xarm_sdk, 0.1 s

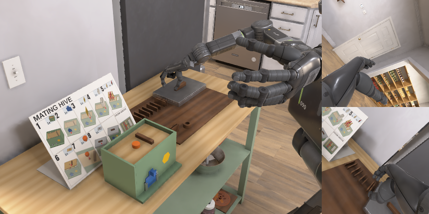R 447 -535 146, 17 -2 -99, 89 -43 16, 40, tips 15 19 124, 24 75 125, 6 74 125, -10 40 66, -21 39 59. L 466 348 669, 93 -32 16, -34 -92 16, 96, tips 15 12 123, 21 -106 124, 4 -106 125, -13 -107 122, -28 -104 102. Camera 655 825 889, -10 -84 -53, -99 12 0
right.set_servo_cartesian([446.5, -534.8, 146.2, 170.9, -3.2, 64.8])
right.set_gripper_position(357)
right.move_thumb(14.9, 19.2, 124.4)
right.move_index(23.5, 74.6, 125.4)
right.move_middle(6.3, 74.4, 125.4)
right.move_ring(-9.5, 40.1, 65.9)
right.move_little(-21.0, 39.1, 59.1)
left.set_servo_cartesian([465.5, 348.1, 669.1, 45.9, -77.1, 114.4])
left.set_gripper_position(850)
left.move_thumb(15.0, 12.0, 123.1)
left.move_index(21.1, -105.6, 124.2)
left.move_middle(3.9, -106.2, 125.3)
left.move_ring(-12.6, -106.9, 121.5)
left.move_little(-28.1, -104.4, 102.2)

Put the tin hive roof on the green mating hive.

right.set_servo_cartesian([423.2, -585.1, 132.2, 169.9, -5.7, 57.7])
right.set_gripper_position(353)
right.move_thumb(15.0, 19.5, 124.4)
right.move_index(23.8, 74.2, 125.3)
right.move_middle(7.0, 74.3, 125.3)
right.move_ring(-9.6, 40.3, 65.7)
right.move_little(-21.5, 39.1, 58.7)
left.set_servo_cartesian([465.8, 348.1, 669.0, 46.3, -77.0, 114.0])
